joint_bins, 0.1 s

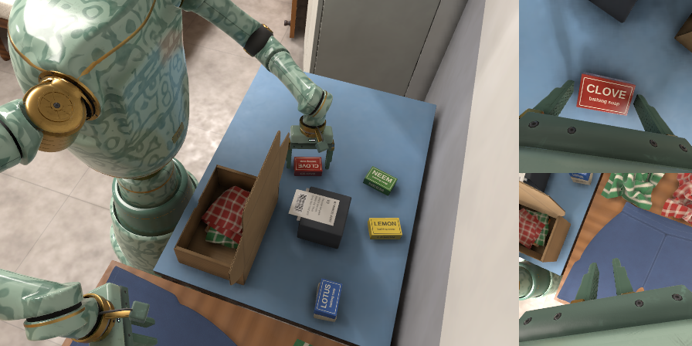R joints 62 113 -66 117 129 -65 -16, 343 -488 262, 35 23 -91, 57 -82 1, 24. L joints 41 25 -49 91 79 -103 6, 475 123 23, 6 -20 -98, -94 -33 1, 98. Torso joints 347. Base. Camera 598 -623 1063, -19 53 -83, 94 34 0

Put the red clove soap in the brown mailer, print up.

128 128 128 128 128 128 128 55 128 128 128 128 128 128 128 220 128 128 128 128
